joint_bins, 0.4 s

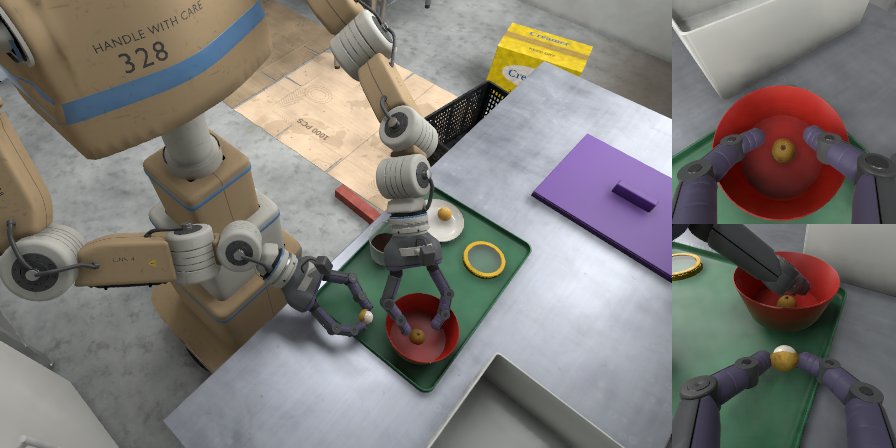R joints 34 18 -63 87 4 -42 136, 546 -56 27, 78 35 -52, 41 -91 0, 20, tips 0 -18 146, 0 19 146. L joints 59 -3 -53 40 -29 -24 139, 632 -16 56, 60 -47 -65, -60 -80 3, 33, tips 0 25 146, 0 -24 146. Torso joints 593. Base. Camera 713 -317 734, -38 43 -82, 75 67 1

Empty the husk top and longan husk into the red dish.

154 92 186 88 1 82 170 11 128 128 128 128 128 128 124 144 132 165 115 113 135 67 128 128 128 128 128 128 128 128 128 128
